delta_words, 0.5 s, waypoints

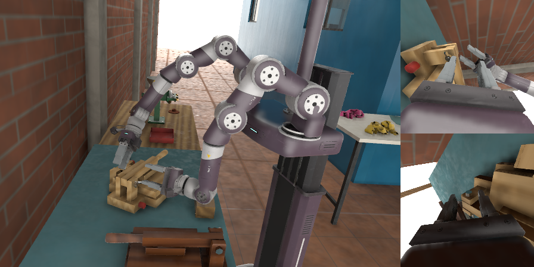R -252 540 1024, -19 72 -67, 15 70 70, 50. L -132 530 945, -92 1 39, 12 -95 30, 50. Base. Camera 683, 4 35 94, 99 -10 0

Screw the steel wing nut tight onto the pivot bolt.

R right 53 up 26 away 47 tipaway 16 ccw 35 tipleft 22 L up 31 away 1 tipaway 0 B500500500
